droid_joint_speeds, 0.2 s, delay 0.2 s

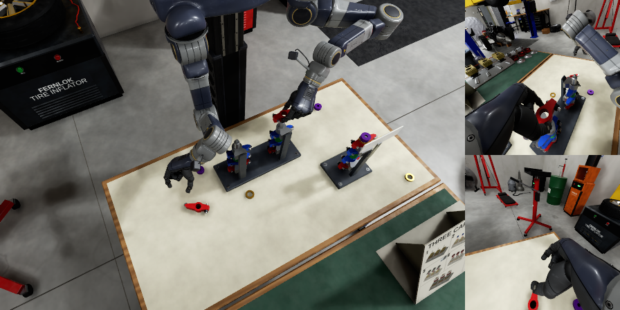R joints 5 17 5 109 -53 -114 105, 383 -417 200, 34 -32 -88, -68 -73 0, 33, tips 15 14 124, 15 79 126, 6 44 74, -10 40 66, -21 39 60. L joints 55 80 -94 130 71 -50 52, 328 20 270, -25 -36 -90, -82 57 0, 18, tips 13 -23 124, 15 -68 125, 6 -45 63, -10 -43 56, -22 -42 51. Torso joints 638. Base. Camera 819 -413 1094, -45 21 -87, 45 89 -2

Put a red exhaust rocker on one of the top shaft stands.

[0.00, 0.00, 0.00, 0.00, 0.00, 0.00, 0.00, 0.66, 0.000, 0.000, 0.000, 0.000, 0.000, 0.000, 0.000, 0.000, 0.000, 0.000, 0.000, 0.000, 0.000, 0.000, 0.000, 0.01, -0.15, -0.24, -0.09, -0.21, 0.08, -0.08, 0.97, 0.000, 0.000, 0.000, 0.000, 0.000, 0.000, 0.000, 0.000, 0.000, 0.000, 0.000, 0.000, 0.000, 0.000, 0.000, 0.000, 0.000, 0.000, 0.00]
